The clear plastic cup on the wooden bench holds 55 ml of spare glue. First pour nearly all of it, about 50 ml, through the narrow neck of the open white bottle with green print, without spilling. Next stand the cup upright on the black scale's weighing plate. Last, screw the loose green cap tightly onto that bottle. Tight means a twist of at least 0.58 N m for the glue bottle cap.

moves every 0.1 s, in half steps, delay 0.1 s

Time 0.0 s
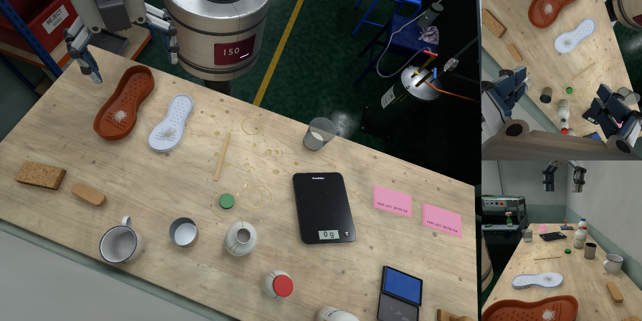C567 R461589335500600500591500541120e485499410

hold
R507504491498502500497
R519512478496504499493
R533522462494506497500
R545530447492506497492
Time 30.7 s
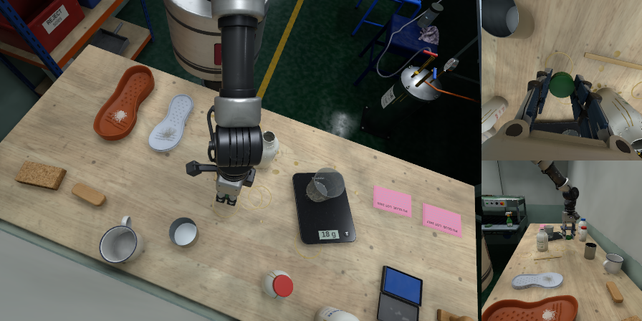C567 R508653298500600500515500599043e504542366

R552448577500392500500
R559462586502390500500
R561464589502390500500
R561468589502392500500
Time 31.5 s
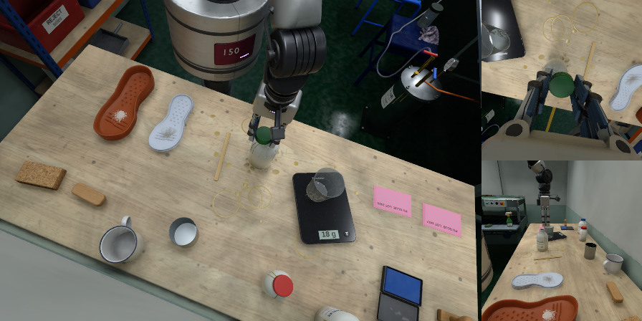C567 R531633332499600499402500518043e514512391

R520490529502464498500
R510496513500482500500
R503500504500494500500
hold
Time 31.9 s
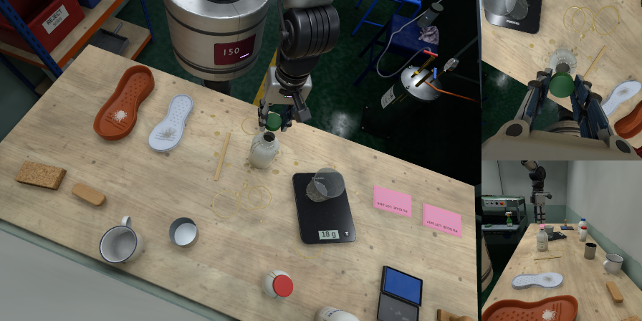C567 R534632338500600499400500496043e515510394

hold
R501514492
R502530486
R500540484
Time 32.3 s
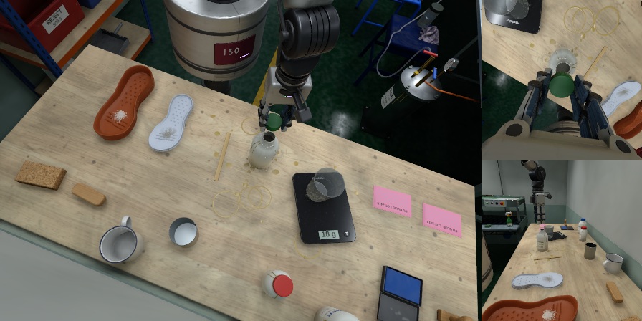C567 R534633337500600500400500496043e516512391

R500538486
R501532492
R501526496
R500522498
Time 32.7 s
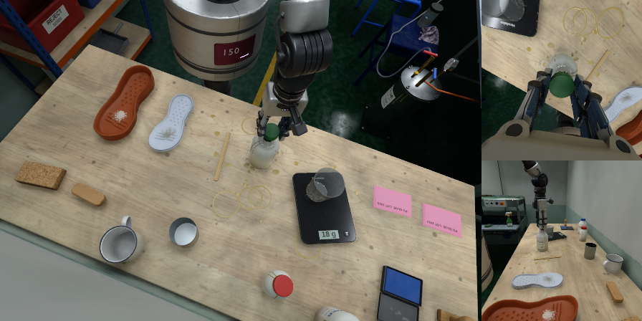C567 R535641334500600500400500496043e517516387

R500520500
R500520500
R500520500
R500522500
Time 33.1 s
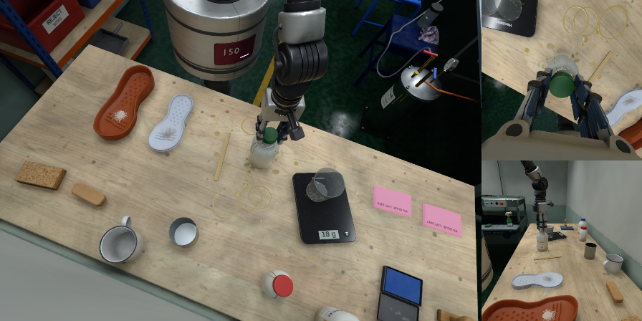C567 R535644334500600500400500496043e518518385

R500520500
R502520500
hold
hold
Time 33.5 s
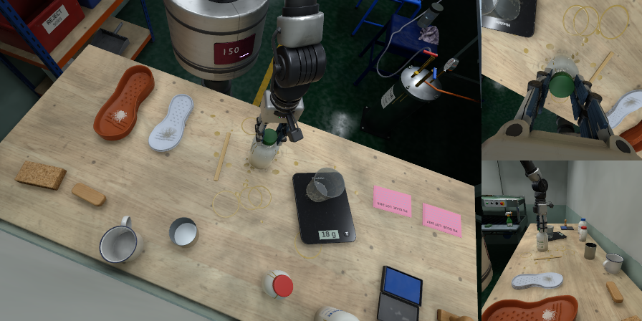C567 R534646334500600499400500496043e518519384

hold
R502520500500544500500
R502520500500588500500
R502520500500612500500
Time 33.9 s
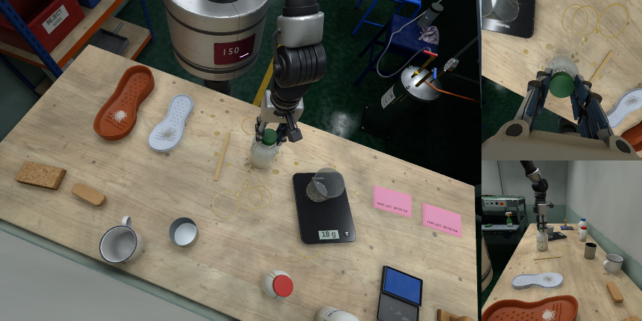C567 R534646334500600499400500506043e518519384

R502520500500614500500
R502520500500616500500
R502518500500614500500
R502518500500614500500
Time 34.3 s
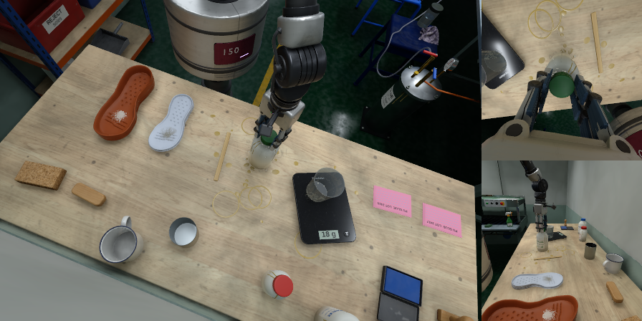C567 R534646334500600499434500575043e518519384

R502518500500616500500
R502518500500616500500
R502518500500614500500
R502518500500614500500
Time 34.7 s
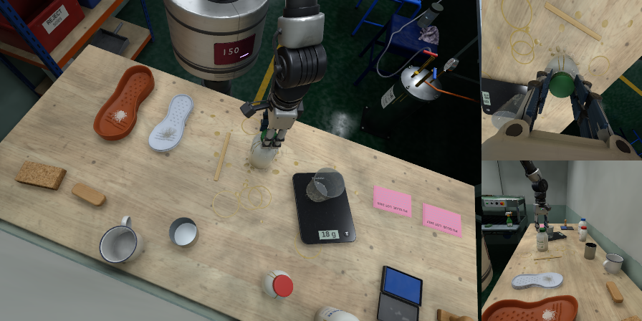C567 R534646334499600500507500600043e518519384

R502518500500616500500
R502518500500614500500
R500516500500616500500
R500516500500614500500
